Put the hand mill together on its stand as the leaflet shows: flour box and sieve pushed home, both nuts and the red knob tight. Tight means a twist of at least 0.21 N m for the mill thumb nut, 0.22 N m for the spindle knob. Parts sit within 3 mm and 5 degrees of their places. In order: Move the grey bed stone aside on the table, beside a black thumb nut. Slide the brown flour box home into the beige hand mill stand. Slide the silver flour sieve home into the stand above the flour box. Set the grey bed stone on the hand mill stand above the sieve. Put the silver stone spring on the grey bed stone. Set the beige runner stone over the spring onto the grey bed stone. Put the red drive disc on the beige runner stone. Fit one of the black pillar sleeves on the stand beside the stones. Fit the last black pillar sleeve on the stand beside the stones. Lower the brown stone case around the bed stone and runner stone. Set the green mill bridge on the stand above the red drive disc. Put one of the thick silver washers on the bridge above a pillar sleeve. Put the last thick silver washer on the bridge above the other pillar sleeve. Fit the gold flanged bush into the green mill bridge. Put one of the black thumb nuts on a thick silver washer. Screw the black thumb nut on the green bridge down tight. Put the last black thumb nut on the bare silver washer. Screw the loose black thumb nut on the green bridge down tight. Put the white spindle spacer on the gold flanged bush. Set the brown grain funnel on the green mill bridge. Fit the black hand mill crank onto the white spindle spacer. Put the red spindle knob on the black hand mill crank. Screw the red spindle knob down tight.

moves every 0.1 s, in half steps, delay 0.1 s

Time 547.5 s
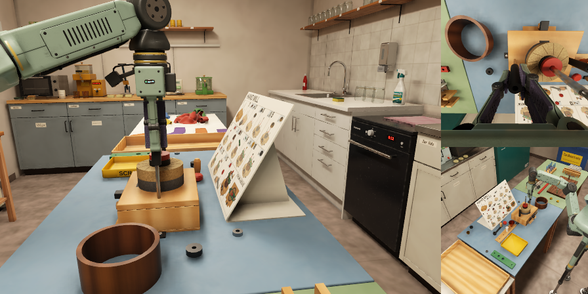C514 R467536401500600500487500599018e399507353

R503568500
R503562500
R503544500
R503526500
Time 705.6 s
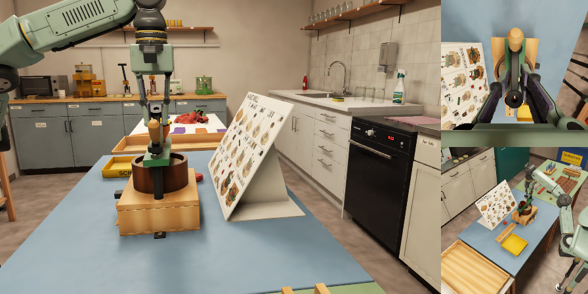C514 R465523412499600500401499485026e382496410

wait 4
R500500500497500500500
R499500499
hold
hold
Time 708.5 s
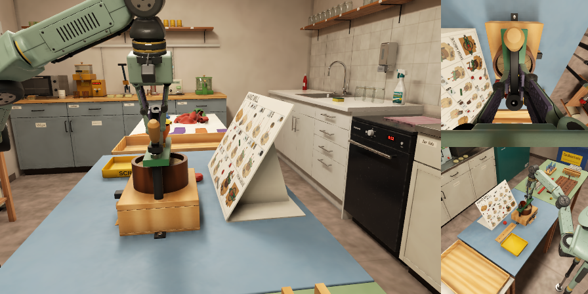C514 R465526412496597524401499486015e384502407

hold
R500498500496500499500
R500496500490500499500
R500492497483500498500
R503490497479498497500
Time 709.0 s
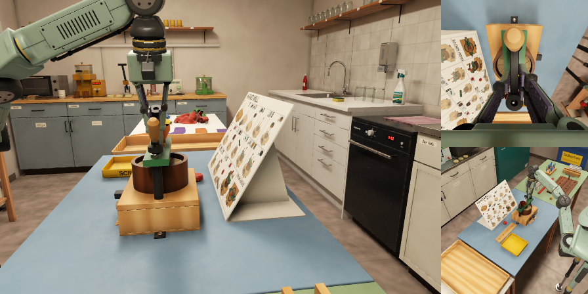C514 R465526412497598519401499486015e384501407

R501488499473498494500
R501486499470498494500
R501486499469500493500e486480503
R500488500469498493500e493490499
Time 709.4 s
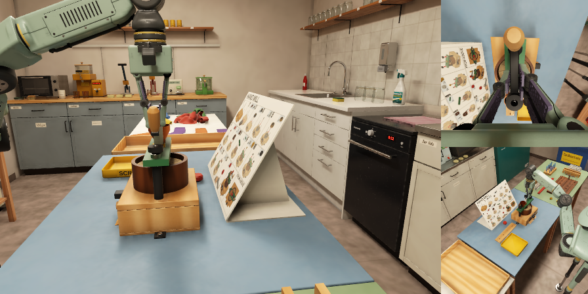C514 R465523411500600499401500485015e381496408

R500488500472498495500e496496499
R500490500476500497500e500500500
R501492501481500496500
R501496501487500496500
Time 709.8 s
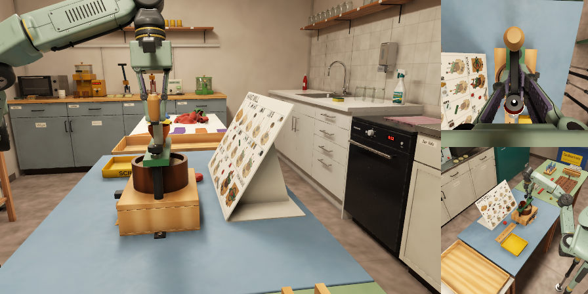C514 R465521412504598479401501484015e380495408

R500496500
hold
hold
hold
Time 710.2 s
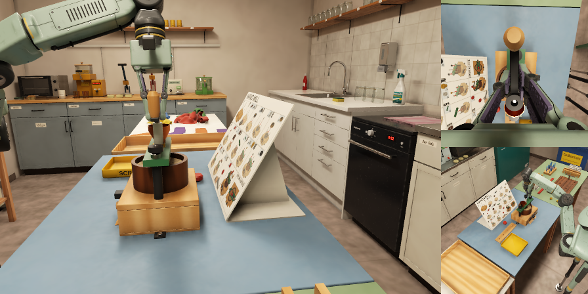C514 R465521412506597476401502484015e379494409

hold
R500502500499500501500
hold
R499502501
R499502501
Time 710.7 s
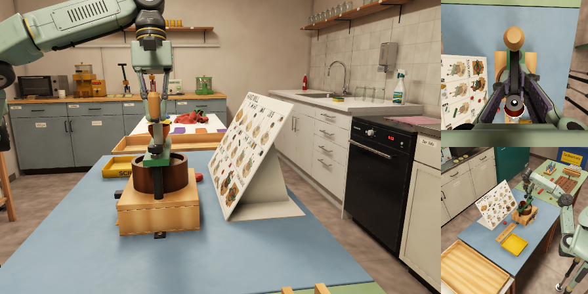C514 R465521412505597475401501484015e380494409

R500504500
R500504500
R500504500
R500504500
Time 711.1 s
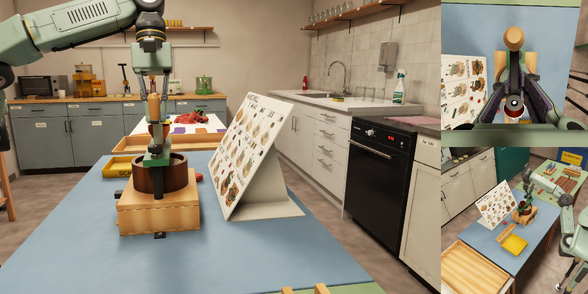C514 R465522412505597475401501484015e380494408

R500504500
R500504500
R500506500
R500508500
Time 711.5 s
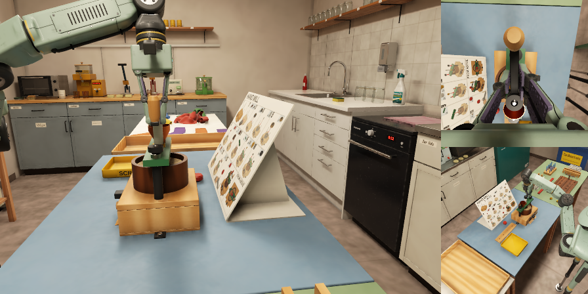C514 R465523412505597475401501484015e379495408

R500508500
R500508500
R500508500
R500506500
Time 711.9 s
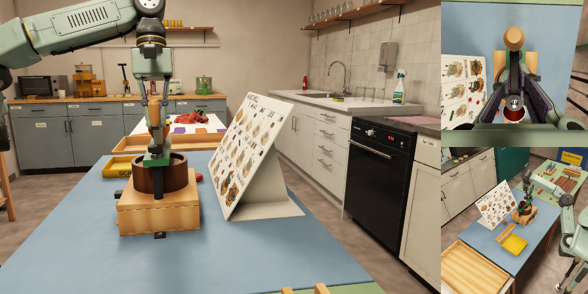C514 R465525412505597475401501484015e379495407

hold
R500502500
hold
R500500500
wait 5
R500500500500500500513
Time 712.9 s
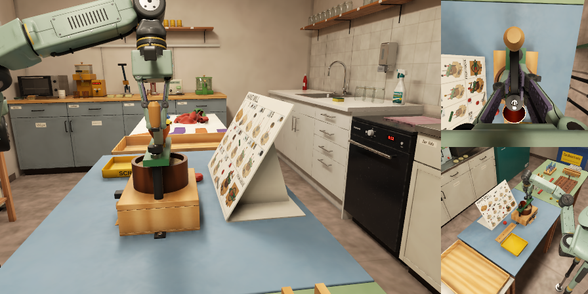C514 R465526412505597475401501484015e379496407

hold
hold
hold
hold
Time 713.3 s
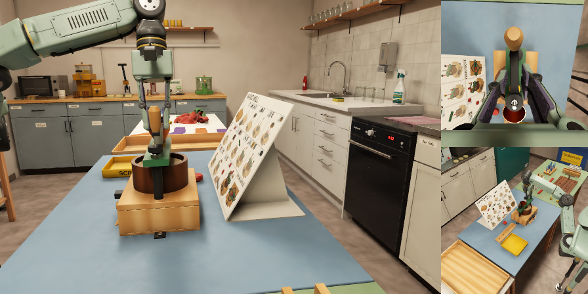C514 R465526412505597475401501484028e379496407

hold
R500466503500498500527
R502434507
R507432531501492501500
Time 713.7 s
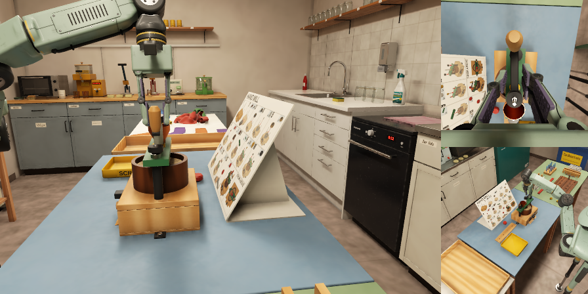C514 R465521412505597475401501483031e379495408

R515452557502484504500e534490545
R523478584503472508500e541502547
R526506601505464510500
R528532608506456511500
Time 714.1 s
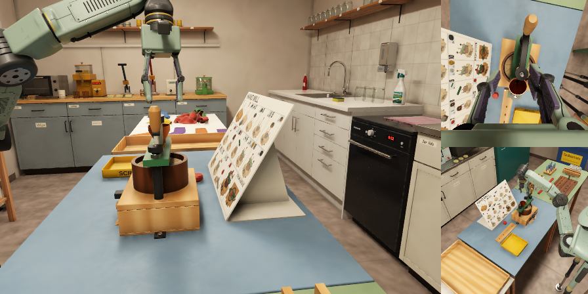C514 R469513426505598479405497468055e386492418

R527552609509448511500
R527572609510442512500
R525582602510440512500
R523590593510440510500
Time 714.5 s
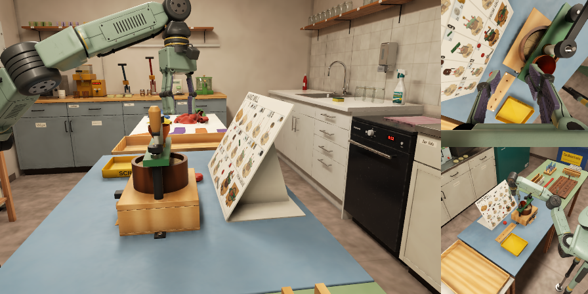C514 R475525449503599486425493434055e395497424

R522598588512438508500
R520604576512440505500
R518610566512446505500
R512616552510452504500
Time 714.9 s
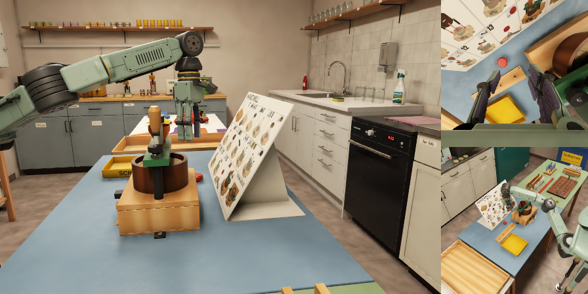C514 R479546467501600494462495408055e403509427

R508612535509460503500
R505588518506474500500
R502560507503488500500
R501532501
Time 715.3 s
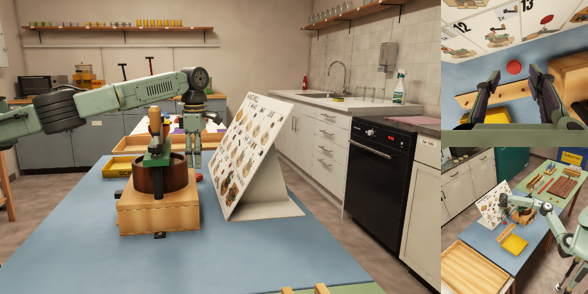C514 R481568474500600499487499401055e407521425

hold
hold
hold
hold
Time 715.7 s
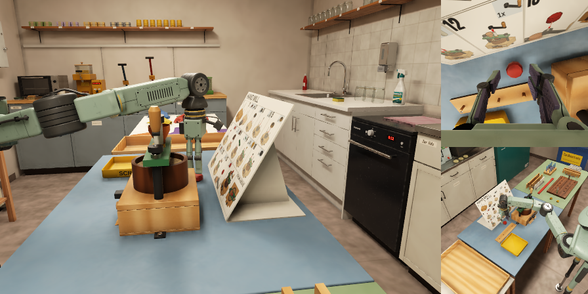C514 R481570474500600499487499401055e407524425

R499522499
R497544500
R499542501
R499526501
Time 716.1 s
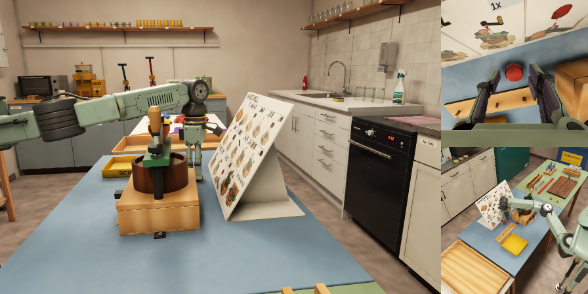C514 R481576474500600499487499401055e407526424

R500512500
hold
hold
R500500500500500500476
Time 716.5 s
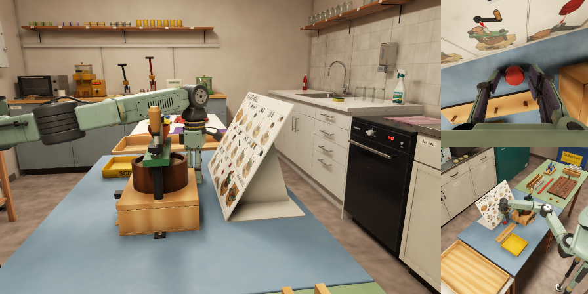C514 R481579474500600499487499401055e407528423

hold
hold
hold
hold
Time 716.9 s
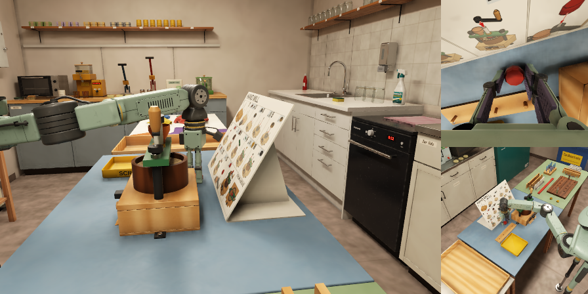C514 R481579474500600499487499401037e407528423

hold
hold
R500500500500500500492
hold
hold
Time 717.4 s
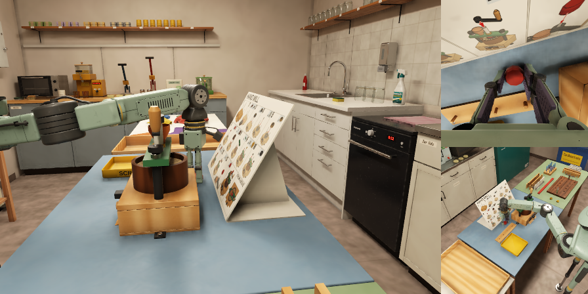C514 R481579474500600499487499401036e407528423

hold
hold
R499468499500494500500
R500434497500484500500
R498416493500468500500
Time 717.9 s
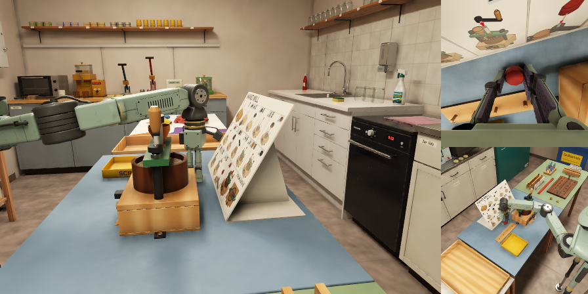C514 R480577474500600499489499401036e407527423

R497422492500452500500
R495426487500442500500
R494428483500438500500
R494434480500436500500
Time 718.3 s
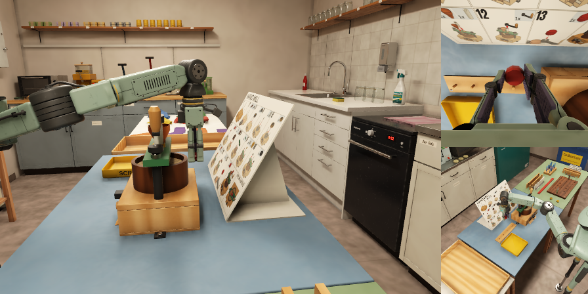C514 R480559472501600500521500402036e406519425

R494438478499434501500
R492442476499436501500
R492446476500438500500
R492448473500436500500
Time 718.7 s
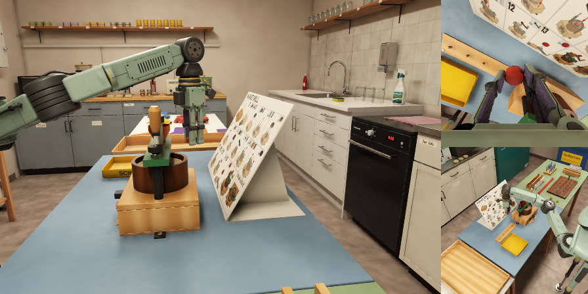C514 R478546468500600500564500423036e404513425

R491450472500436500500
R490452469499436501500
R489456465499436501500
R489458465500436500500
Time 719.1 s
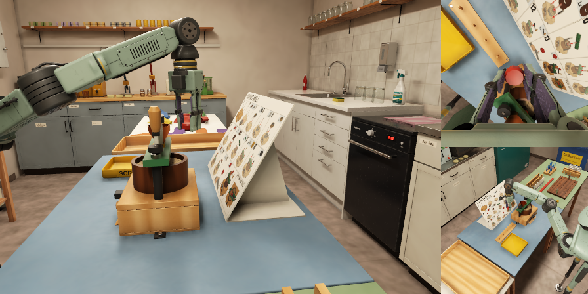C514 R476535462500600500592500461036e402509425

R487458464500436500500
R487460461500436500500e484474493
R486460459500436500500e477466492
R486462457500436500500e474464492
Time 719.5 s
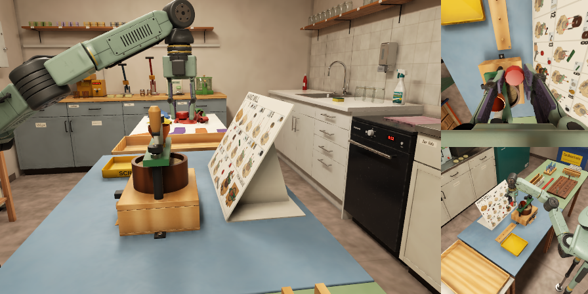C514 R473525453500600501599500513036e397503422

R486464454499436501500e474466495
R484466450499438501500e473468494
R481466447500436500500e471470490
R481470441500436500500e471474487
